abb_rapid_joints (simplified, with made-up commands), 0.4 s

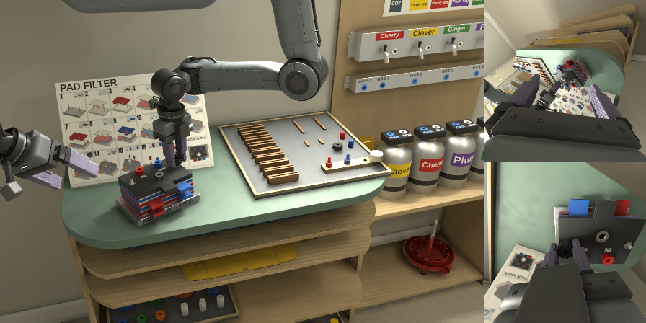R joints -7 18 -58 107 -61 -86 -104, 123 -18 114, 0 0 -100, -69 72 0, 30. L joints -51 63 -90 117 57 11 30, -139 175 244, 41 -54 -73, 35 84 -43, 94. Torso joints 738. Base. Camera -953 -77 735, 85 -9 -51, -12 -99 -1
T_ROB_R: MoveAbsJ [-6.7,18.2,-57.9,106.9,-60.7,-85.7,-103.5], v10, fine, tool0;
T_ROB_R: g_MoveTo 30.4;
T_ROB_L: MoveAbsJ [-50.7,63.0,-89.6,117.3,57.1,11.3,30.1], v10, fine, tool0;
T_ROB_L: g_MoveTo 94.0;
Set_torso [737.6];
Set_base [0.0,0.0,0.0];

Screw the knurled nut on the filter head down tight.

T_ROB_R: MoveAbsJ [-8.8,20.9,-60.0,109.3,-37.8,-86.0,-74.7], v30, fine, tool0;
T_ROB_R: g_MoveTo 0.0;
T_ROB_L: MoveAbsJ [-50.6,63.1,-89.6,117.4,57.1,11.3,30.0], v10, fine, tool0;
Set_base [-0.1,0.1,0.0];
